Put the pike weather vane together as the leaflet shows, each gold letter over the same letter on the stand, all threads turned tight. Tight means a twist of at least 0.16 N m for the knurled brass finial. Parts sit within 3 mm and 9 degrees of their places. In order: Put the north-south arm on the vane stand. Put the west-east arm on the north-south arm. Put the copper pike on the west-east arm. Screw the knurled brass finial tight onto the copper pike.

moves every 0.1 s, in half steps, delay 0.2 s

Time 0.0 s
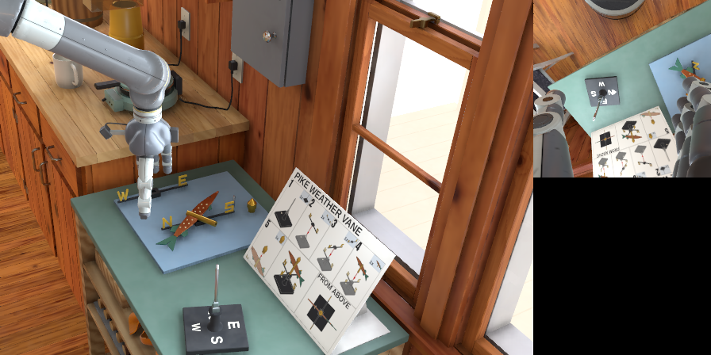C532 R447718574500600500498500600152t500408676i530590678m500590678r470590678e357612553

hold
B502500504
B507500515
B514500529
R502502504 B520501543
B526501555
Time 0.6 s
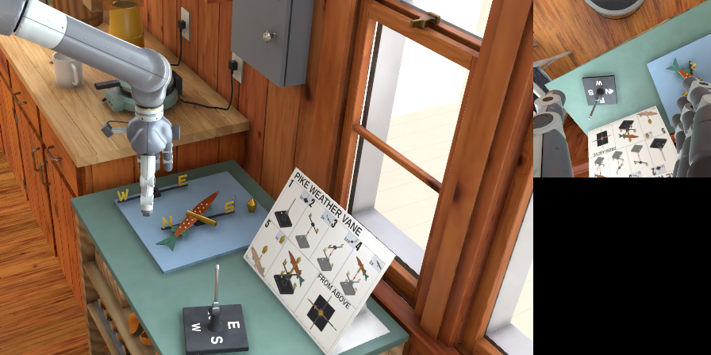C532 R448718579500600500494500600152t500408676i530590678m500590678r470590678e360612555

R499500503 B530502563
R501500502 B532502568
B533502570
B533502570
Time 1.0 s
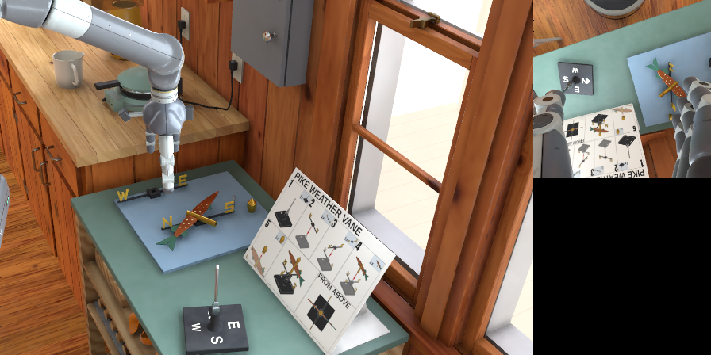C532 R453719606500600500475500597152t500408676i530590678m500590678r470590678e371612566

B532502567
B528502559
B523501549
R499498498 B518501537
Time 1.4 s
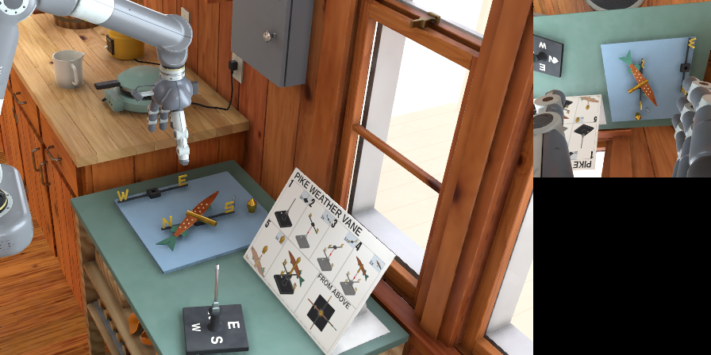C532 R452719636500600500456500590152t500408676i530590678m500590678r470590678e380612579

B512501524
R501500497 B505500510
R500498496
hold
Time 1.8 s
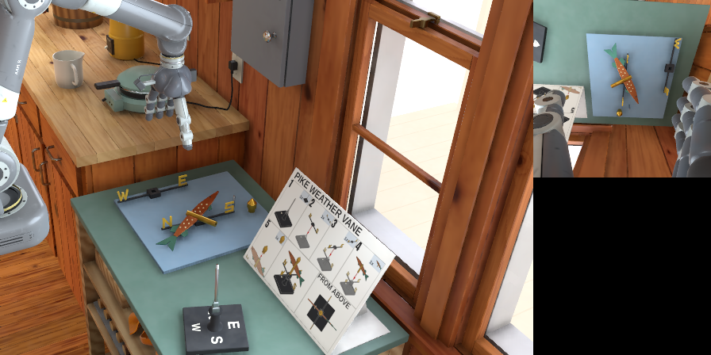C532 R451719647500600500449500586152t500408676i530590678m500590678r470590678e383612585

hold
hold
Ri500502499r500502499
Ri500511495r500511495
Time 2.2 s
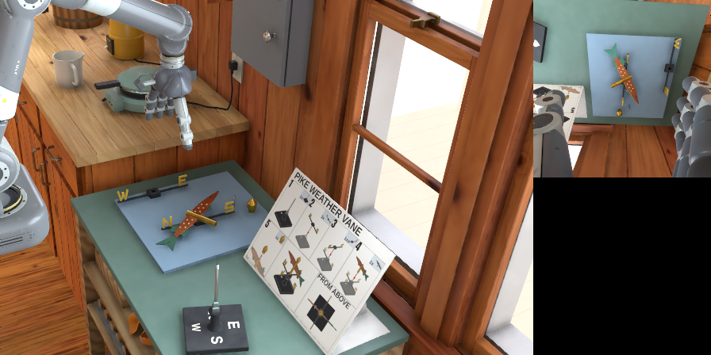C532 R451718646500600500449500586152t500408676i530590678m500590678r470590678e383612584

Ri500517491r500517491
Ri500523487r500523487
Ri500521487r500521487
Ri500517487r500517487
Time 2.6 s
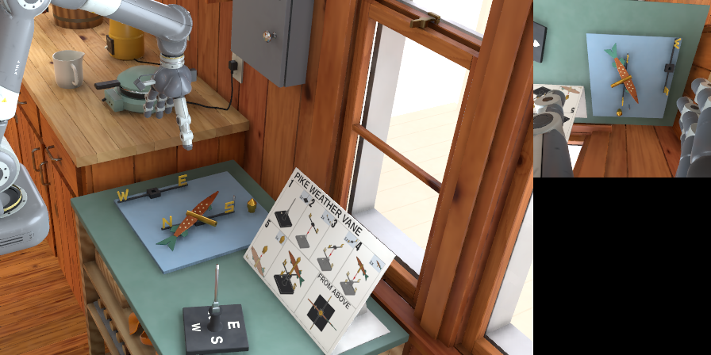C532 R451718646500600500449500586152t500407676i530607670m500590678r470607670e383612584

hold
hold
hold
R503480501t500508500m500492500
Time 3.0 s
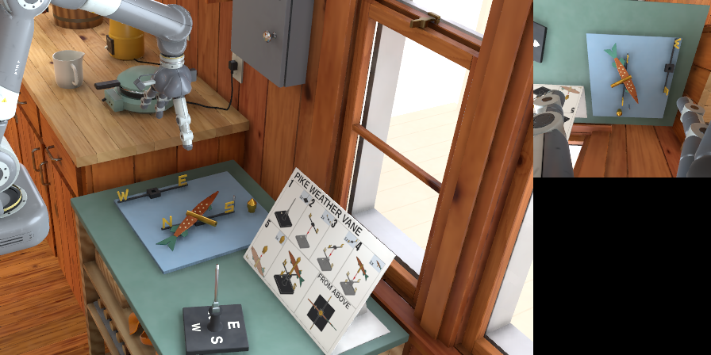C532 R451718646500600500449500586152t500407676i530623658m500590678r470623658e383612584

R507470506t500512500m500488500
R515510513500496500500t500511499m500489499
R523564520500490500500t500509499m500490499
R526592523503484501500t500507500m500489500
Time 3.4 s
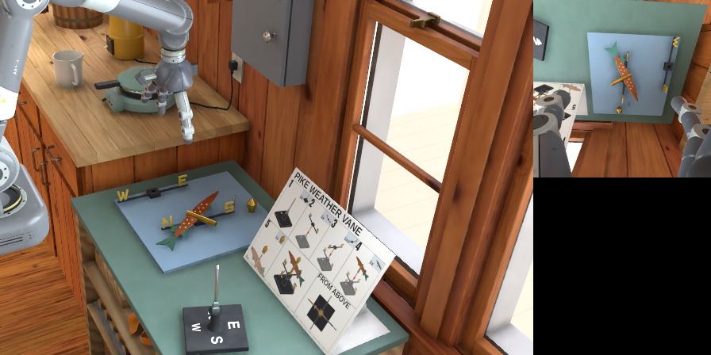C532 R452716647500600500448500585137t500418676i530624657m500578678r470624657e384612585

R523596520504478500500t500507500m500488500
R518596516505474497500t500507500m500488500
R518596516505474497500t500507500m500488500
R517598514505476497500t500508499m500488500
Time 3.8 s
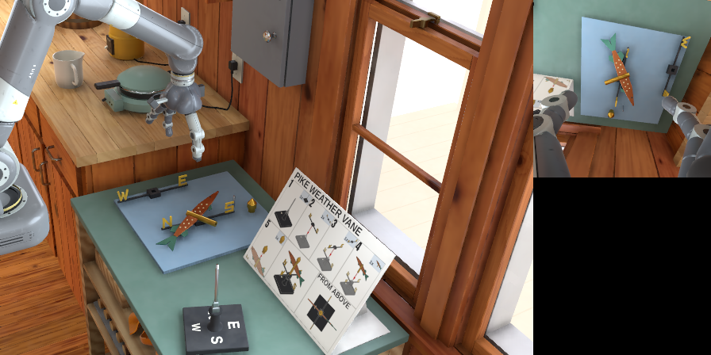C532 R457737652499600502435498576114t500427676i530624657m500564678r470624657e396618592

R516600510505476497500t500508499m500488500
R510600507507474497500t500509500m500488500
R507600506507474497500t500509500m500488500
R506598504505476497500t500510500m500488500
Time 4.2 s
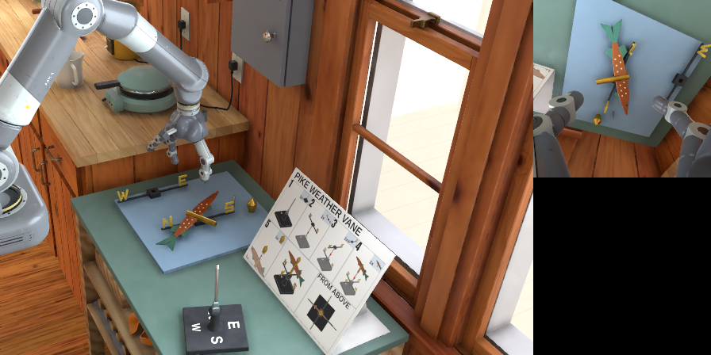C532 R461759655500600505422497562091t500436676i530624657m500549678r470624657e408626597

R503596503505478497500t500510500m500490500
R503584501504486498500t500510500m500495500
R501568497504492498500t500511500m500497500
R500548500t500512500m500498500
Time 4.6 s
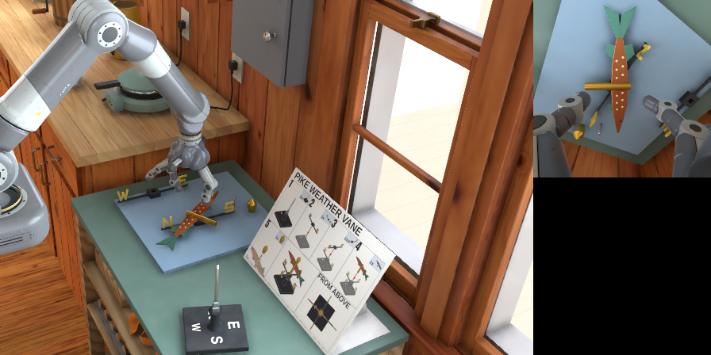C532 R462780656499600508413496549068t500447676i530624657m500537678r470624657e419637601

R500532500t500512500
R500516500t500502500i500500501m500494499r500500501
Rt500509498i500497503m500482496r500497503
Rt500502500i500500501m500498500r500500501
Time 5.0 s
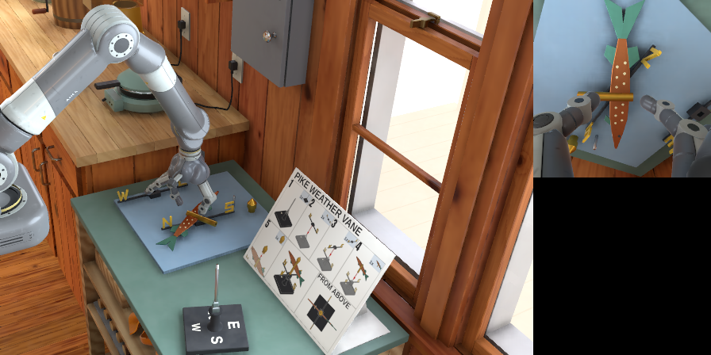C532 R462788656500600509412496548053t500458676i530625657m500535678r470625657e423641603

Rt500503500m500506501
Rm500510502
Rt500501500i500501499r500501499
hold
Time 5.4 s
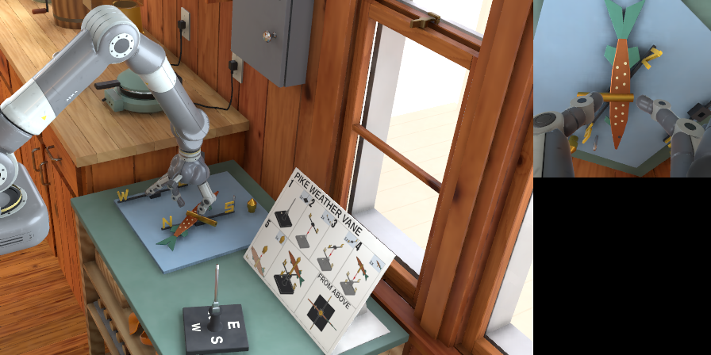C532 R462788656500600509412496548049t500461676i530624658m500533678r470624658e423641603

hold
R499518498505500497500
R498536496508500494500
R497542495507500497500
R499538498505500497500
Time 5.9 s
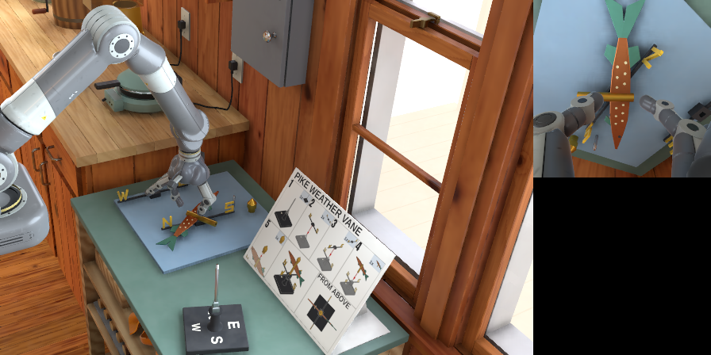C532 R462790656501599511412496548050t500462676i530625657m500535678r470625657e424642603

R500530500
R499522498
R500510500
R500504500
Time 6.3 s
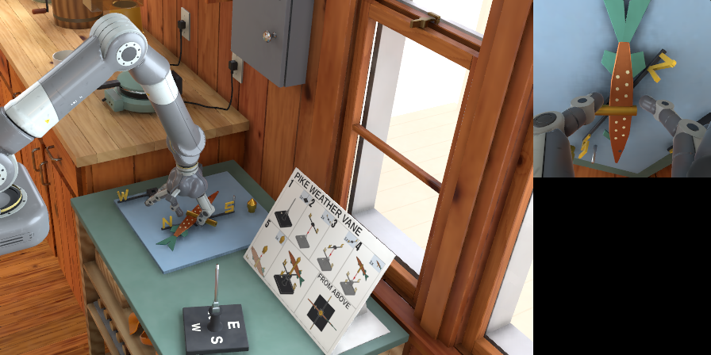C532 R462798656503599514412496548050t500462676i530625657m500535678r470625657e427646604

hold
Rt500504500m500496500
Rt500512500m500488500
Rm500488500
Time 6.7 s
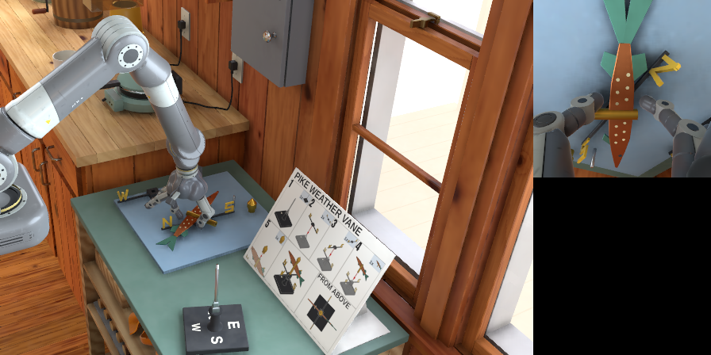C532 R462799655503599514412496548049t500462676i530625657m500534678r470625657e428647604

Rt500512500m500488500
Rm500500499
Rt500508497i500497503m500485494r500497503
Rt500517493i500493506m500470487r500493506
Rt500524489i500493506m500458480r500493506
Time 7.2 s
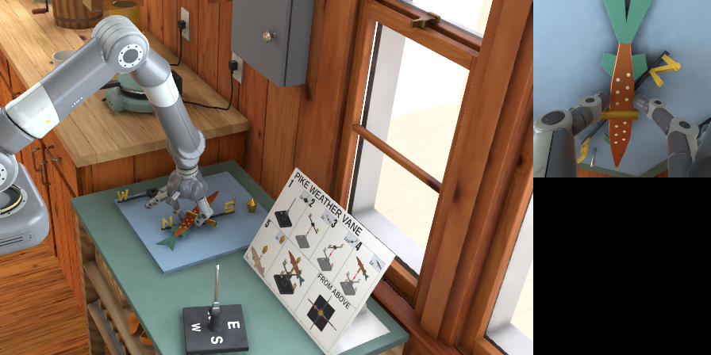C532 R462799655503599514412496548031t500473676i530625657m500527679r470625657e428647604

Ri500492506m500460481r500492506
Rt500525490i500492506m500459481r500492506
Ri500492506r500492506
Ri500492505r500492505
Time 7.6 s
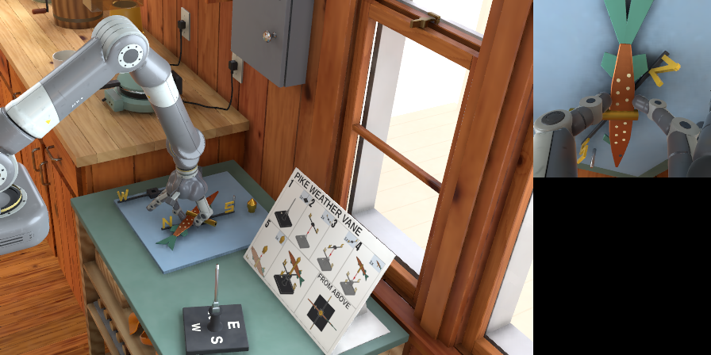C532 R461799655503599514412496548028t500474675i530616664m500525678r470616664e428647604

Ri500492505r500492505
R500494500i500492505r500492505
R501476497i500492504r500492504
R504454494
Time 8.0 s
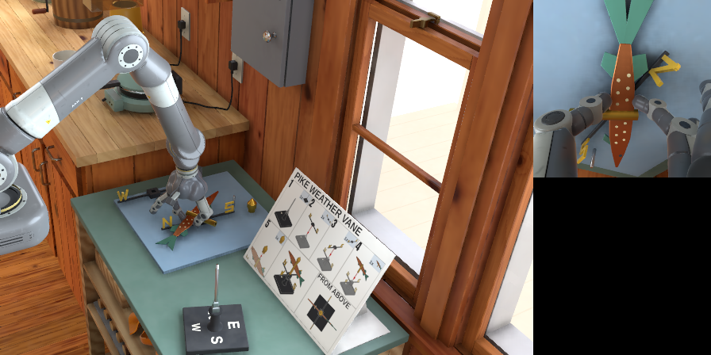C532 R461799655503599514412496548028t500474675i530606671m500525678r470606671e427647604

R510432480498502501500e475456470
R522422461499504503500i500495502r500495502e475454456
R536442439498506505500
R545476420496508506500
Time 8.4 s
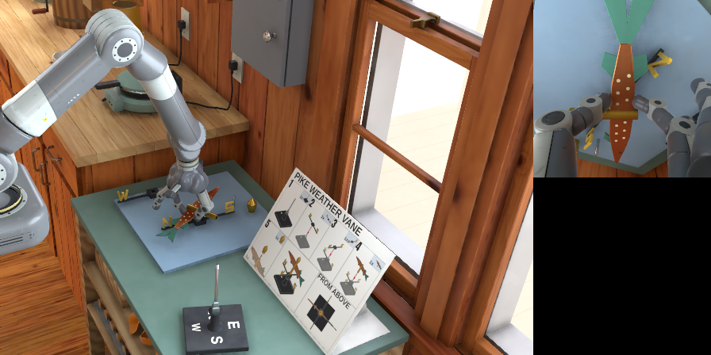C532 R463788652503599514413496548028t500474675i530599674m500525678r470599674e423638597

R546520419496508506500
R541550431496508506500
R527564454497506503500
R513564476498504501500
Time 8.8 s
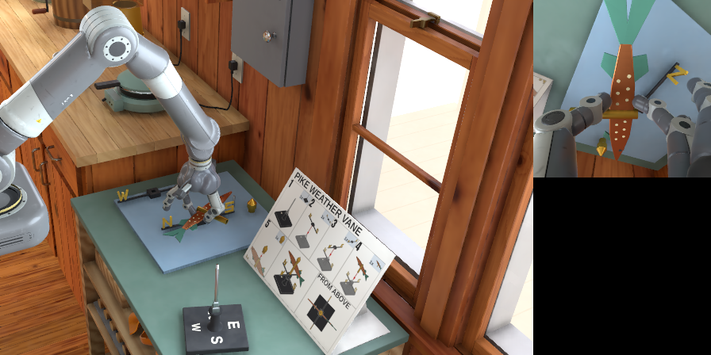C532 R472786636499599511416493553028t500473675i530595676m500524678r470595676e429641588

R501552493
R499536498
R500516500
R500504500t500519493m500468487
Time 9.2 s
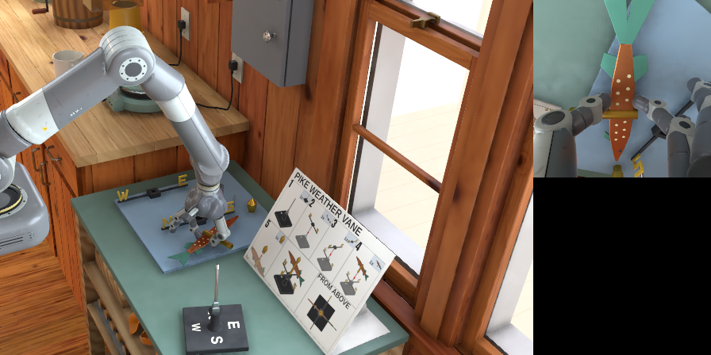C532 R475799631498599510417492555028t500473675i530595676m500524678r470595676e435649589

Rt500506498m500489497
Rt500499500m500501500
Rt500498500m500501500
Rt500496500m500502499
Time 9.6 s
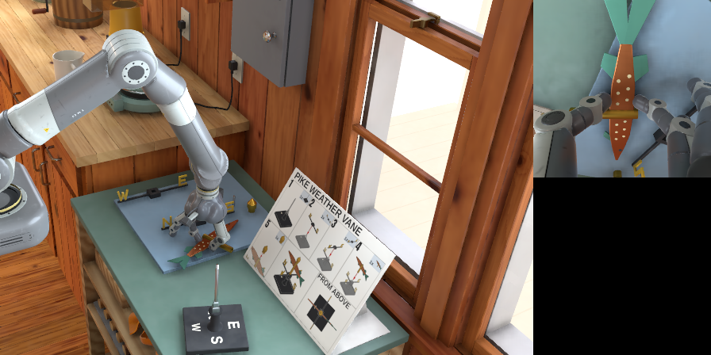C532 R475801631498599510417493555030t500473675i530595676m500526679r470595676e435649590

Rt500495500m500503499
Rt500489501i500514493m500509500r500514493
Rt500488500i500520489r500520489
Rt500488500i500520488m500505500r500520488
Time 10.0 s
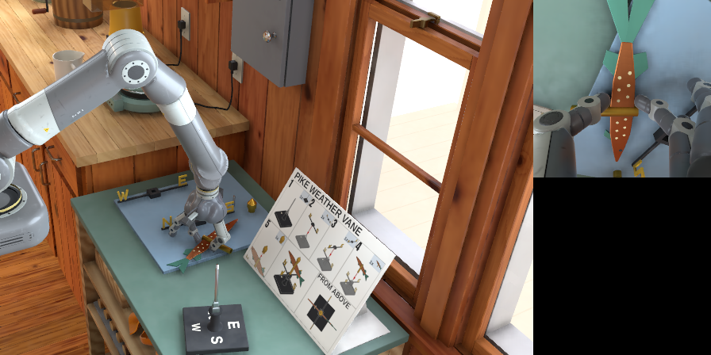C532 R475801631498599510417493555036t500470675i530595676m500529678r470595676e435649590

Rt500490501i500515489r500515489
Rt500493501i500510492r500510492
Ri500507494r500507494
hold
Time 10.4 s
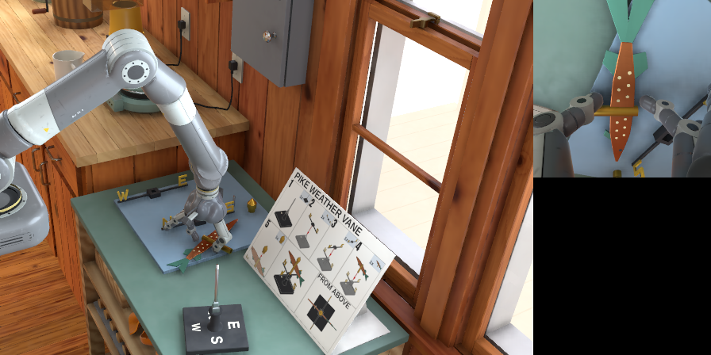C532 R475800631498599510417493555052t500460675i530619662m500535678r470619662e435649590

Rt500497501
hold
R502498499t500501501i500501499m500498500r500501499
R502480499t500504500
R501460502501500502500t500505500
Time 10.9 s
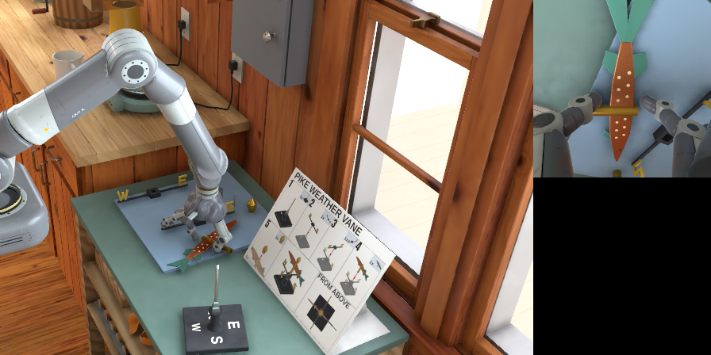C532 R475800631498599510417493555054t500458676i530624657m500535678r470624657e435649590

R498440510494506507500t500502499m500497499
R496434520489514514500t500506499i500496503m500490498r500496503
R495444537486520517500t500502500i500500501m500497500r500500501
R494460545482522519500i500501499m500503501r500501499
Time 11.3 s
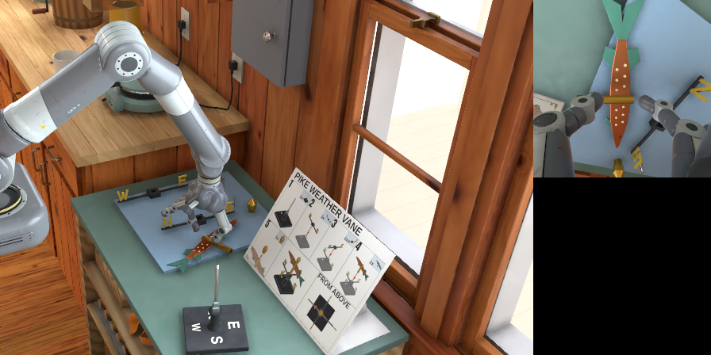C532 R475789633494600507420491560044t500463676i530623658m500530677r470623658e430643590

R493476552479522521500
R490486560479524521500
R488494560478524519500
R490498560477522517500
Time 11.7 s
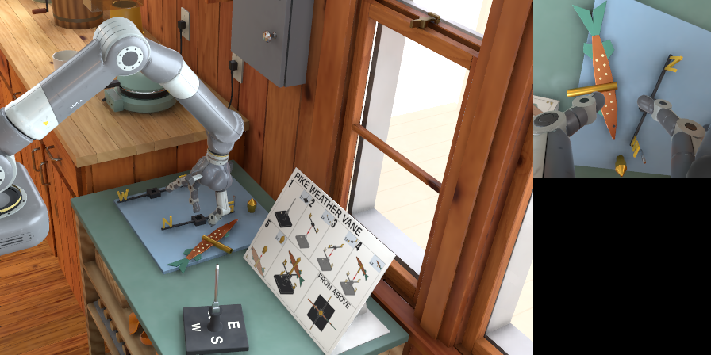C532 R473782644479598495434490574046t500464676i530624657m500533678r470624657e430648602

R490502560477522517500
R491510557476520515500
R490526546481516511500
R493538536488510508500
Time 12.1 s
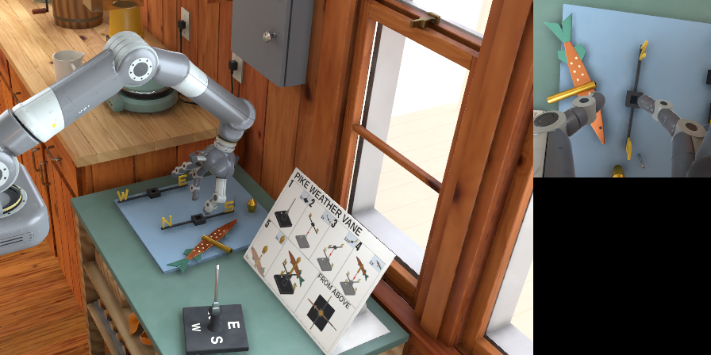C532 R470782657466592483448497586046t500464676i530624657m500533678r470624657e432663616

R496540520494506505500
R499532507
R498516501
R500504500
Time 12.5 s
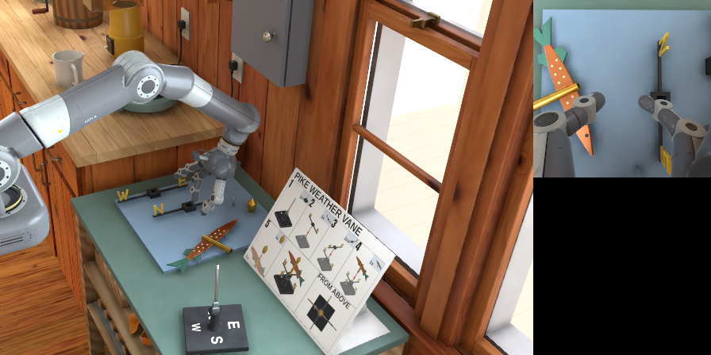C532 R469790662461589479453501588046t500464676i530624657m500533678r470624657e434675621

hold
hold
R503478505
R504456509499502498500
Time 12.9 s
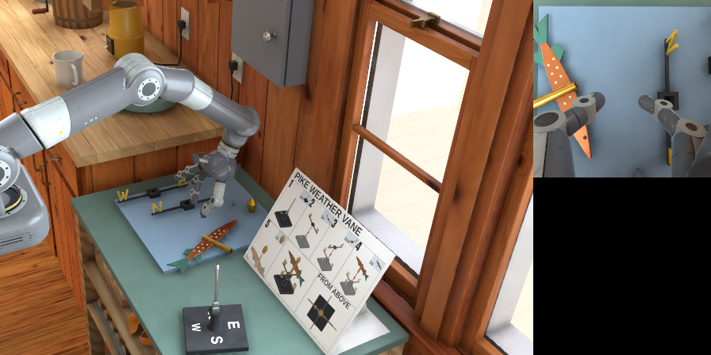C532 R469791662461590479453500588046t500464676i530624657m500533678r470624657e434675621

R501454513495518489500
R497466512492538482500
R494476511490548478500e467450509
R495486509490550478500
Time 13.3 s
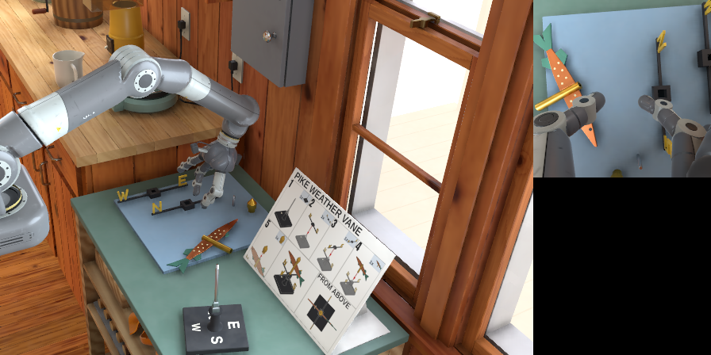C532 R469782665465592481467506594046t500464676i530624657m500533678r470624657e430667621

R493490510492550477500
R493492508494552477500
R491494509494552478500
R490496511495552480500
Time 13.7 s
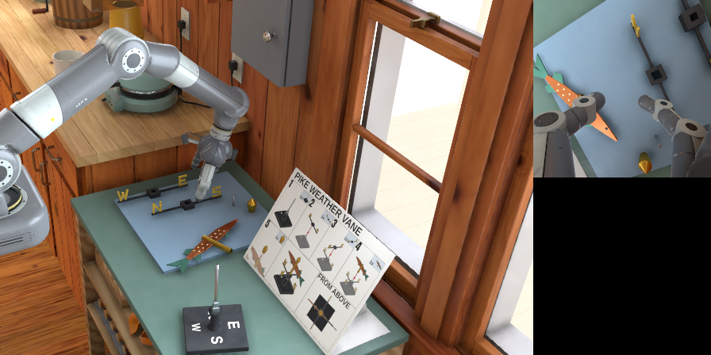C532 R468780667474596486502515599046t500464676i530624657m500533678r470624657e424660623

R490498511498552481500
R489498509500552480500
R491498509501554482500
R489500509501554484500
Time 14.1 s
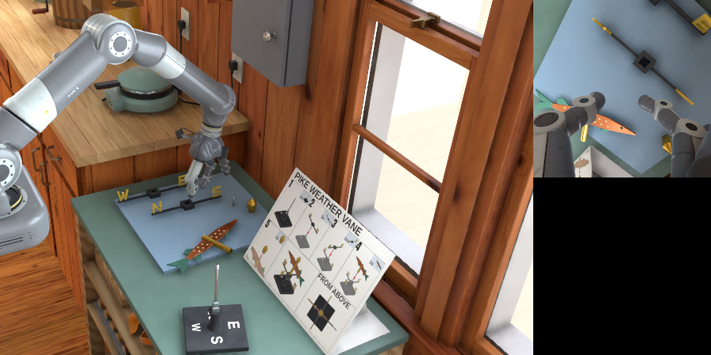C532 R466779669486599493549513586046t500464676i530624657m500533678r470624657e414651625

R489500509504554485500
R489500509506554484500
R489500509506554484500
R489502509507554486500
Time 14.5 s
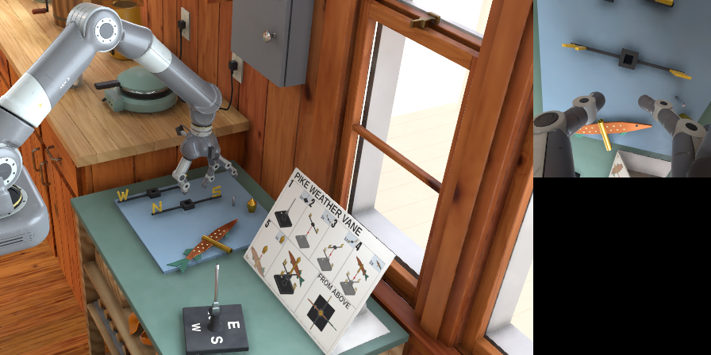C532 R464779671496600500581503558046t500464676i530624657m500533678r470624657e406645628

R489502509509554487500
R489502509512554488500
R489500509513554490500
R489502509513554490500
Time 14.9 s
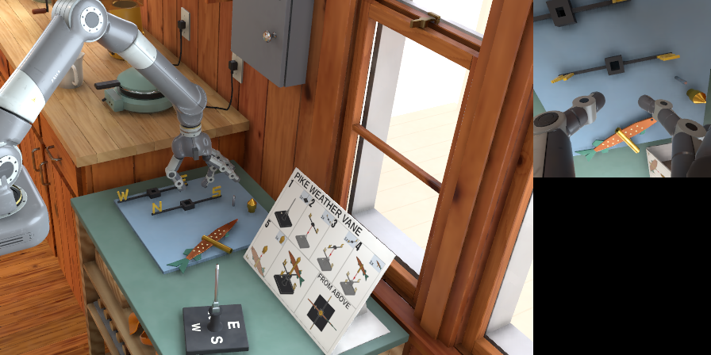C532 R462780674507600506598492519046t500464676i530624657m500533678r470624657e398642630

R491504509516552491500e458496519
R491506509516552491500e460496518
R491506509518552492500e466496513
R491506509519552493500e469496510
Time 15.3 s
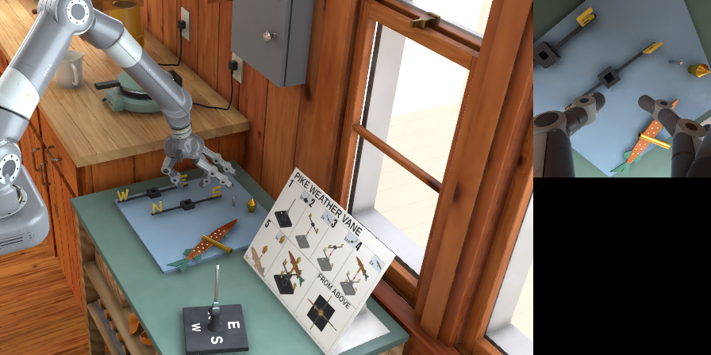C532 R460780676518598512596485477046t500464676i530624657m500533678r470624657e389641634

R491508509521552493500
R491510509522552494500
R492512506524550495500
R494514505524548495500
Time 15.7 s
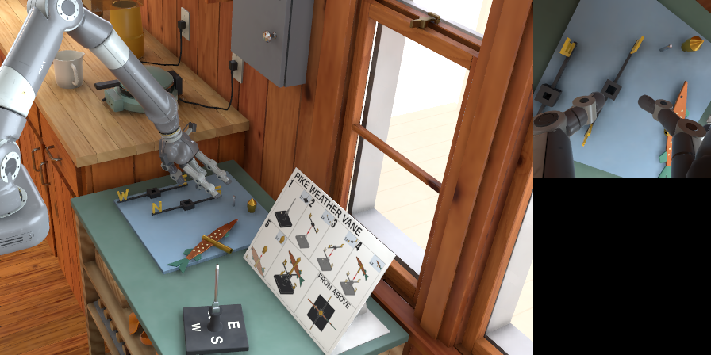C532 R458782678527595517581487443046t500464676i530624657m500533678r470624657e385641636

R493520503522542496500
R494526505518532496500
R497528503510518498500
R497528503
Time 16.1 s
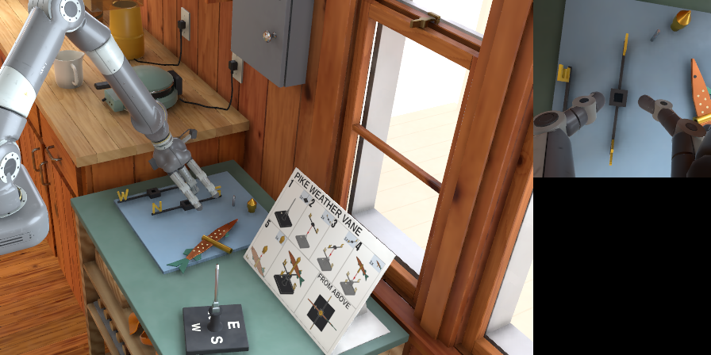C532 R457787679537590522553499416046t500464676i530624657m500533678r470624657e388641634

R497518503
hold
hold
hold
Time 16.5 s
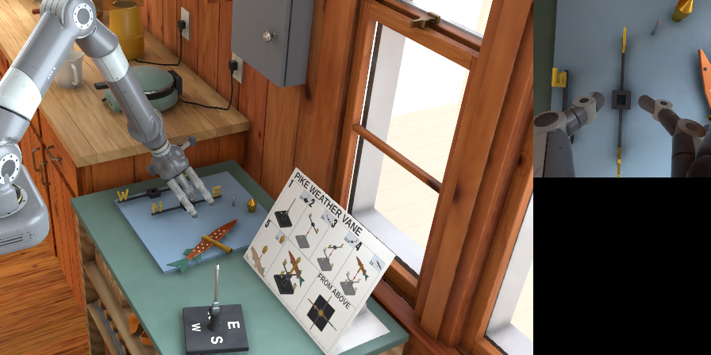C532 R457791680538590522551500414046t500464676i530624657m500533678r470624657e392643634

R500518500
R499534498
R500540500501500502500
R500536500
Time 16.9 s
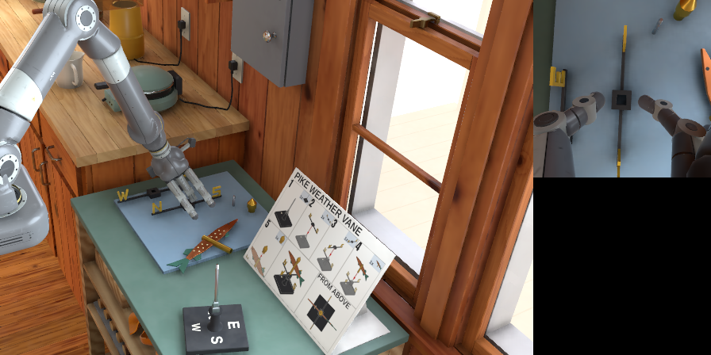C532 R457794680538590522552499414046t500464676i530624657m500533678r470624657e396645634

R500528500
R500522500
hold
R499504498
